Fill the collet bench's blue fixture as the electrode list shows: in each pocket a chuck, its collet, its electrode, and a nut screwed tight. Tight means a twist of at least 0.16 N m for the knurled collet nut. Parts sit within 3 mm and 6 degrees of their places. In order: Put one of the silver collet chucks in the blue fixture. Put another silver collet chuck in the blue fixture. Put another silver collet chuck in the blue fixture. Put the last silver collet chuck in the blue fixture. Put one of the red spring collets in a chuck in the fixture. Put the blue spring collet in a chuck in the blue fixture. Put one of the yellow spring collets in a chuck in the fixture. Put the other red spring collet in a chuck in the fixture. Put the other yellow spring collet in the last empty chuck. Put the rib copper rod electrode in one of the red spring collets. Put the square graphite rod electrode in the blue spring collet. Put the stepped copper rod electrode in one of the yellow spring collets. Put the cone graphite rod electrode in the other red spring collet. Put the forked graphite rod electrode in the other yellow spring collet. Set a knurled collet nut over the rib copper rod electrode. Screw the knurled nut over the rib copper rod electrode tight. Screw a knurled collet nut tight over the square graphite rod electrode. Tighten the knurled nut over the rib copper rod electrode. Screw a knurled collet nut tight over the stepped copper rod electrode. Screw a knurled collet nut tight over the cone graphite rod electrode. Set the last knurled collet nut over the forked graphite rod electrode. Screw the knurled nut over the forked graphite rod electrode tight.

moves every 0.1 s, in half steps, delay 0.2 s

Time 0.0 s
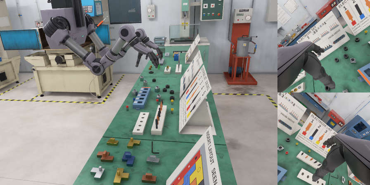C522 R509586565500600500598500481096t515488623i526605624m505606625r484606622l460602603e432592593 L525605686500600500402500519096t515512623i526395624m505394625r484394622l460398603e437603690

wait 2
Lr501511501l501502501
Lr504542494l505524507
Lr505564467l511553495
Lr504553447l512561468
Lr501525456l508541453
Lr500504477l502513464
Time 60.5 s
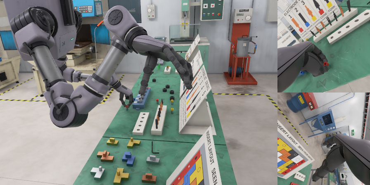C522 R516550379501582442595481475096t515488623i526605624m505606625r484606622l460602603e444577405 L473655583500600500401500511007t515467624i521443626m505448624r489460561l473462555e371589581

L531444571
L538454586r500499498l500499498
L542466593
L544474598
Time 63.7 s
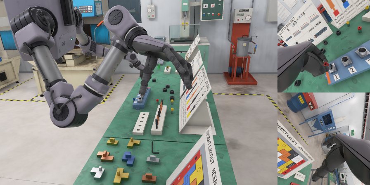C522 R516550379501582442595481475096t515488623i526605624m505606625r484606622l460602603e444577405 L507644658502600502401502511007t514468624i521443626m505448624r488457556l472460551e413568631

hold
hold
L500508500
L500516500
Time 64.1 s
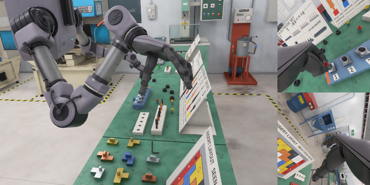C522 R516550379501582442595481475096t515488623i526605624m505606625r484606622l460602603e444577405 L507644658502600502401501511007t514468624i521443626m505448624r488457556l472460551e413569630

L501520499
L500516500m500500501
L500512500
L500508500
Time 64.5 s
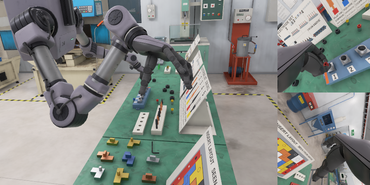C522 R516550379501582442595481475096t515488623i526605624m505606625r484606622l460602603e444577405 L507648658502600502401501511007t514468624i521443626m505448624r488457556l472460551e414571628

hold
hold
L500500500500498500500t501493498i499507497m500500499
Lt500498500i500502499m500500499
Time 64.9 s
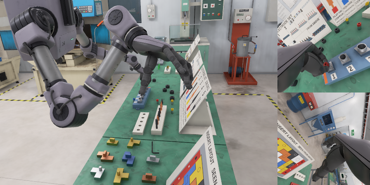C522 R516550379501582442595481475096t515488623i526605624m505606625r484606622l460602603e444577405 L507649658502600502401502511007t514468624i521443626m505448625r488457556l472460551e415572628

L500500500500498500500t500501500i500499500m500499500
hold
Lt500501500i500499500m500499501
Li500499500m500498500
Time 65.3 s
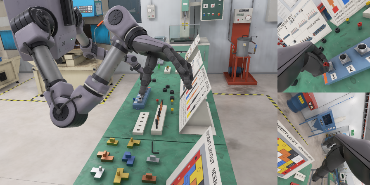C522 R516550379501582442595481475096t515488623i526605624m505606625r484606622l460602603e444577405 L507649658502600502400501509010t514469624i521442626m505447625r488457556l472460551e415572628

Lt500503500i500497500m500496500
L500494500t501506500i501492500m500490500r500501503l500501502
L500480500t501509500i501490500m500486501r500501505l500502505
L500474500t501507500m500488501r500501505l501502506
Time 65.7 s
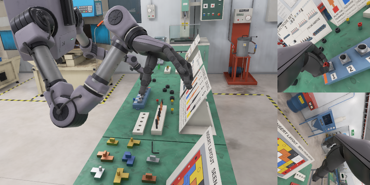C522 R516550379501582442595481475096t515488623i526605624m505606625r484606622l460602603e444577405 L507649658502600502400502509014t514471624i522440626m505444625r488457556l472460551e414571628

L500476500t500503500m500493500r500501506l500501505
L500484500t500499500r500501505l500500504
Lt500498500r500501504
Lt500498500
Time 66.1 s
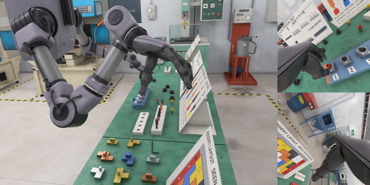C522 R516550379501582442595481475096t515488623i526605624m505606625r484606622l460602603e444577405 L507644658502600502400502509032t515478624i522431626m505431625r489459562l473462557e412568631

Lr500501501
Lt500499500
Lt500501500i500498500
Lt500508502i501489502m500507496
Lt500521502i502477502m500521478
Lt500529500i503471499m500524462
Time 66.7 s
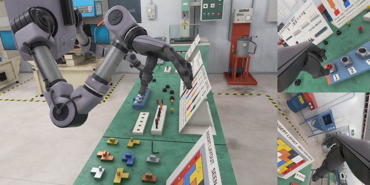C522 R516550379501582442595481475096t515488623i526605624m505606625r484606622l460602603e444577405 L507644658502600502400501509031t515477624i523430626m505431625r489460566l473462559e412568631

Lt500528497i502475497m500516460
Lm500504474
Lm500502488
Lm500501494
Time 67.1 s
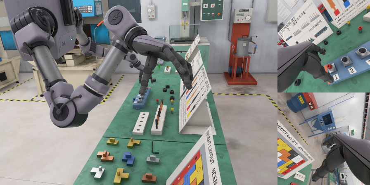C522 R516550379501582442595481475096t515488623i526605624m505606625r484606622l460602603e444577405 L507644658502600502400502509065t515507625i526399626m505456584r489460566l473462559e412568631

Lm500501496
Lm500500497
Lt500496501i500502501
L497496497500506500500t500492501i499508501
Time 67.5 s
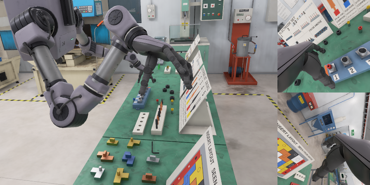C522 R516550379501582442595481475096t515488623i526605624m505606625r484606622l460602603e444577405 L507644658502600502400501509071t515512623i526395624m505457575r489460566l473462559e412568631

L496492493500514500500t500489501i499511501
L493490484500524500500t500489500i499512500
L489490475500534500500t500489500i499510500
L482490465500538500500t500489500i499510500
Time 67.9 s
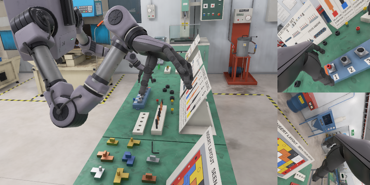C522 R516550379501582442595481475096t515488623i526605624m505606625r484606622l460602603e444577405 L506643657502600502401501516057t515503624i525405626m505457574r489460566l473462559e412566632

L479494456499538501500t500489500i499511500
L475496446499538501500t500489500i499511500
L472498438499540501500t500488500i499511500
L467500436499540501500t500490500i499511500
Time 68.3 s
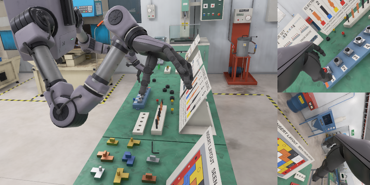C522 R516550379501582442595481475096t515488623i526605624m505606625r484606622l460602603e444577405 L503641649502600502409501543038t515490624i524418626m505457574r489460566l473462559e409562635

L467502436499540501500t500492500i499511500
L470504436499540501500t500493500i500505500
L470506436499540501500t500502500
L470510436499538501500t500497499i499506498m500500499
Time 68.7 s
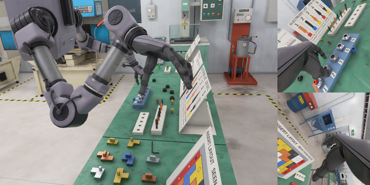C522 R516550379501582442595481475096t515488623i526605624m505606625r484606622l460602603e444577405 L496641635502600502426501567019t515478624i522431626m505457574r489460566l473462559e406560636

L469514438499538501500t500499500i500502500m500499500
L473516445500538503500t500496500m500499500
L477516452500540503500t500500501m500500501
L482520459499540501500t500494499i499506499m500501499r500500499l500500499
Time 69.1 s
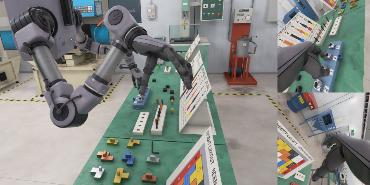C522 R516550379501582442595481475096t515488623i526605624m505606625r484606622l460602603e444577405 L489643622502600501448500585015t515476624i522435625m505456574r489460566l473462559e405565633

L484520467499538501500t500499500i500501500m500501500r500500501l500501500
L489522477500538503500t500498500i500499500
L493520484500538503500r500500501
L496518490499534501500
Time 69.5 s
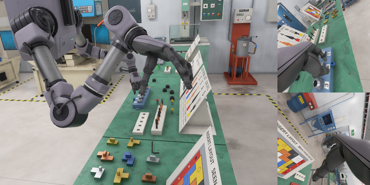C522 R516550379501582442595481475096t515488623i526605624m505606625r484606622l460602603e444577405 L485648614501600500475500597011t515473624i522437625m505457574r489460566l473462559e408574626

L499514496500526500500
L500508500501518501500
hold
L500500500
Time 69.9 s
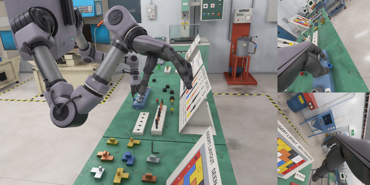C522 R516550379501582442595481475096t515488623i526605624m505606625r484606622l460602603e444577405 L485651612501600500498500600013t515473624i522434626m505457574r489460566l473463559e413579620

hold
hold
L500502500
L500510500
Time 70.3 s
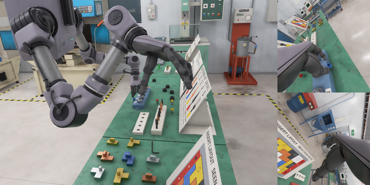C522 R516550379501582442595481475096t515488623i526605624m505606625r484606622l460602603e444577405 L485651612500600500500500600013t515473624i522434626m505457574r489460566l473463559e413579620

L499518499
L499522499
L500524500t500497500i500502500
L500520500t500494500i500505500
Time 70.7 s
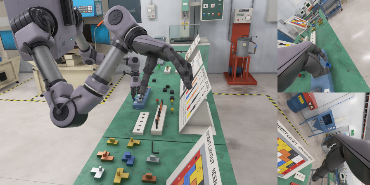C522 R516550379501582442595481475096t515488623i526605624m505606625r484606622l460602603e444577405 L484654612500600500500500600013t515473624i522434626m505457574r489460566l473463559e414581618

L500512500
L500506500t500495500i500505500
Lt500495500i500505500
Li500505500
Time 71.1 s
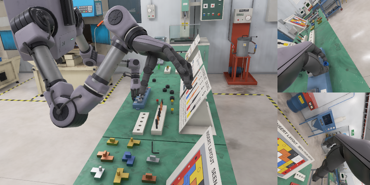C522 R516550379501582442595481475096t515488623i526605624m505606625r484606622l460602603e444577405 L484658612500600500500500600005t515467625i522438626m505457574r489460566l473463559e415582616

Lt500498499i500503499
Lt501494497i500507497m500500499r500499498l500499499
Lt501489496i499511496m500500497r500500497l500500497
Lt502487496i499512496r500500497
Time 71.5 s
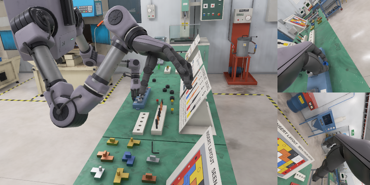C522 R516550379501582442595481475096t515488623i526605624m505606625r484606622l460602603e444577405 L484658612500600500500500600003t515466624i522440626m505457574r489460566l473463559e415582616

Lm500500497r500500497l500500498
Lt503487496i499512495m500500497r500500497l500500498
Lm500500497r500500497l500500498
Li499513495m500500497r500500497l500500498
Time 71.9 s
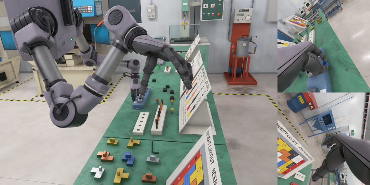C522 R516550379501582442595481475096t515488623i526605624m505606625r484606622l460602603e444577405 L484658612500600500500500600001t514465624i521441625m505457570r489460562l473462556e415582616

Lt503486496m500500497r500499497l500499498
Lm500500497l500499498
Lm500500497r500499498l500499498
hold
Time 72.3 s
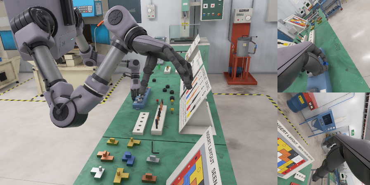C522 R516550379501582442595481475096t515488623i526605624m505606625r484606622l460602603e444577405 L484658612500600500500500600001t514465624i521442625m505457566r488459558l473462553e415582616

Lm500499498r500499498l500499499
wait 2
L501486499m500499499r500499499l500499499
L501470499500498500500
L501456501500492500500
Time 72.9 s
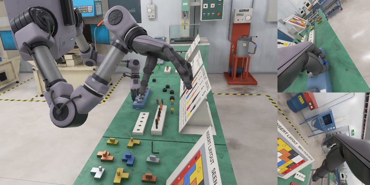C522 R516550379501582442595481475096t515488623i526605624m505606625r484606622l460602603e444577405 L484657612500600500500500600001t515465624i521442625m505456564r488458556l472461552e415582617

L503452506500484500500
L510450518500474500500
L521448533499468499500t501493497i500507497
L530458549499466499500
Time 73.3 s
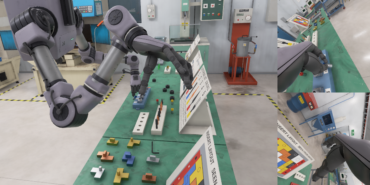C522 R516550379501582443595481475096t515488623i526605624m505606625r484606622l460602603e444577405 L485648612500600501491499600000t516458622i521448623m505455563r488457556l472460551e410575625

L534474559499464501500t499504502i500496502m500501511r500503511l501502509
L538484564499464501500t500502502i500498502
L540488565499466499500
L538494561501466499500t501498501i500502501m500500503
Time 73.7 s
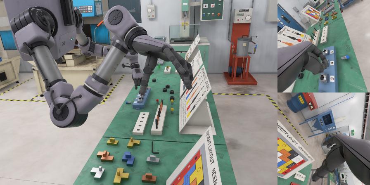C522 R516550379501582442595481475096t515488623i526605624m505606625r484606622l460602603e444577405 L492640623499600500466500594000t515459623i521447624m505456568r489459560l473462555e412567632

L534498557501464499500t500497501i500503501
L528504548501464499500t500497500i500504500
L524504541501466499500t500494498i499506498r500500499l500500499
L520506531500466500500t501489496i499511495m500500497r500500497l500500497
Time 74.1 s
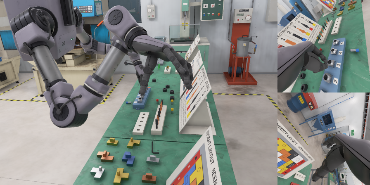C522 R516550379501582442595481475096t515488623i526605624m505606625r484606622l460602603e444577405 L500639636500600499442500582000t515459625i521447626m505456574r489460566l473462560e416565633

L516508524500466500500t502484494i499516493
L510508516501472499500m500500497r500500497
L504508507501480499500i499514494m500500497r500500497l500500498
L501504504501490499500m500500497r500500497l500500498
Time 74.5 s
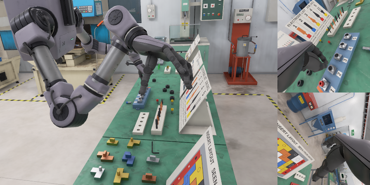C522 R516550379501582442595481475096t515488623i526605624m505606625r484606622l460602603e444577405 L504640643500600499424500565000t513456624i521450625m505456571r489460564l473462557e416566632

L501502501500496500500m500500497r500500497l500500498
Lm500500497r500500497l500500498
L500502500m500500497l500499498
Lm500500497r500499497l500499498
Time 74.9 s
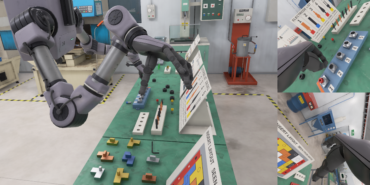C522 R516550379501582442595481475096t515488623i526605624m505606625r484606622l460602603e444577405 L504641643500600500419500559000t513456624i521450625m505456568r489460560l473462555e415566632

Lm500500497l500499498
Ll500499498
Lm500499498r500499499l500499498
Lr500498499
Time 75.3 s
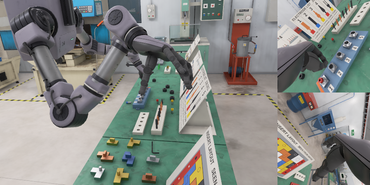C522 R516550379501582442595481475096t515488623i526605624m505606625r484606622l460602603e444577405 L504641643500600500419500559000t513456624i521450625m505456564r488459557l473461553e415566632

Lm500499499l500499499
hold
L500500500500498500500
Lt503488496i499510496
Lt502502501i500494502m500500502
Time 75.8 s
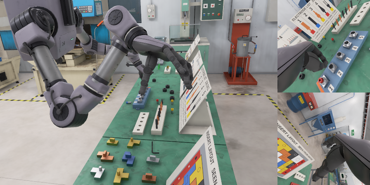C522 R516550379501582442595481475096t515488623i526605624m505606625r484606622l460602603e444577405 L504641643500600500419500559000t513456624i521450625m505455563r488457556l472459551e415566632

Lt501525504i503469504m500501505r500501503l500501502
Lt501547502i504454501m500500506r500501505l500501504
Lt502544500i505454497m500502508r500503509l500501505
Lt502531497m500501507l501502506
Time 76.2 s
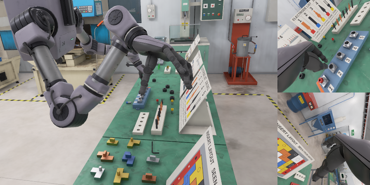C522 R516550379501582442595481475096t515488623i526605624m505606625r484606622l460602603e444577405 L504641643500600500419500559021t514476628i523425630m505456567r488458558l472460552e415566632

Lt501518496r500501505l501502505
Lt500511497
hold
L499498499500496500500t500496500i500502500l500500501
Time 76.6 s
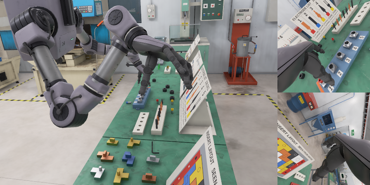C522 R516550379501582442595481475096t515488623i526605624m505606625r484606622l460602603e444577405 L504641643500600500419500558067t515510624i526398626m505457574r489460566l473463559e415566632

L499494499499488499500t500490501i500506500
L494494497496478499500t500489501i499509500
L490494493494468497500t499490500i499507499
L486494489493462496500t500490495i500507497
